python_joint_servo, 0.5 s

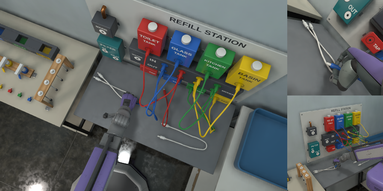R joints 4 60 47 11 -15 -17, 643 -17 760, 15 -4 -99, 99 6 14, 0, tips 16 36 104, 19 58 103, 7 33 78, -9 29 72, -16 31 61. Torso joints 709. Base. Camera 377 -174 2017, 25 6 -97, 23 -97 -1
arm.servo_j([0.067, 1.044, 0.047, 0.191, -0.259, -0.301])
arm.gripper.move(0.000)
arm.move_thumb(0.016, 0.036, 0.104)
arm.move_index(0.019, 0.058, 0.103)
arm.move_middle(0.007, 0.033, 0.078)
arm.move_ring(-0.009, 0.029, 0.072)
arm.move_little(-0.016, 0.031, 0.061)
torso.move(0.709)
base.move(0.000, 0.000, 0.000)

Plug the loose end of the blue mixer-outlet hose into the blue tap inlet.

arm.servo_j([0.013, 1.048, 0.043, -0.683, -0.199, 0.645])
arm.move_thumb(0.021, 0.061, 0.084)
arm.move_index(0.025, 0.035, 0.082)
arm.move_middle(0.007, 0.031, 0.072)
arm.move_ring(-0.009, 0.029, 0.064)
arm.move_little(-0.016, 0.031, 0.058)
